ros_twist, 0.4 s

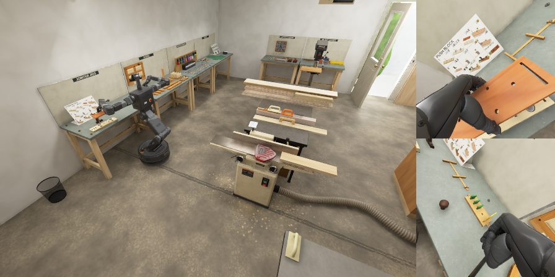R 336 -430 1067, 0 0 -100, 88 47 0, 0, tips 21 44 80, 17 48 125, 6 44 75, -10 40 67, -22 38 60. L 359 410 1034, -1 0 -100, -100 9 1, 96, tips 16 10 124, 21 -101 125, 4 -101 125, -13 -101 122, -28 -95 107. Base. Camera -1996 1817 2289, 37 -71 -59, -89 -45 -1

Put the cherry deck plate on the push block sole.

right_twist: {linear: {x: 0.000, y: 0.000, z: 0.000}, angular: {x: 0.00, y: 0.00, z: 0.00}}
right_gripper: {position: 0.000}
right_thumb: {thumb_x: 0.000, thumb_y: 0.000, thumb_z: 0.000}
right_index: {index_x: 0.000, index_y: 0.000, index_z: 0.000}
right_middle: {middle_x: 0.000, middle_y: 0.000, middle_z: 0.000}
right_ring: {ring_x: 0.000, ring_y: 0.000, ring_z: 0.000}
right_little: {little_x: 0.000, little_y: 0.000, little_z: 0.000}
left_twist: {linear: {x: 0.000, y: -0.002, z: -0.019}, angular: {x: 0.00, y: 0.00, z: 0.00}}
left_gripper: {position: 0.081}
left_thumb: {thumb_x: 0.000, thumb_y: 0.000, thumb_z: 0.000}
left_index: {index_x: 0.000, index_y: 0.000, index_z: 0.000}
left_middle: {middle_x: 0.000, middle_y: 0.000, middle_z: 0.000}
left_ring: {ring_x: 0.000, ring_y: 0.000, ring_z: 0.000}
left_little: {little_x: 0.000, little_y: 0.000, little_z: 0.000}
cmd_vel: {linear: {x: 0.000, y: 0.000}, angular: {z: 0.000}}
